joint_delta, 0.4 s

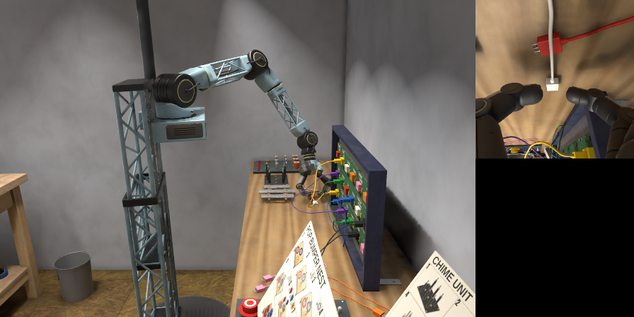R joints -46 78 -30 90 18 29 24, 681 147 38, 2 -43 -90, 99 -9 7, 29, tips 0 -28 158, 30 125 157, 0 25 160, -30 125 157. Torso joints 810. Base. Camera 187 -1568 753, 7 96 -28, 100 -9 -5

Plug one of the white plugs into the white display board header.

R539494538524481426432499t500500500i500500500m500500500r500500500 B500500500
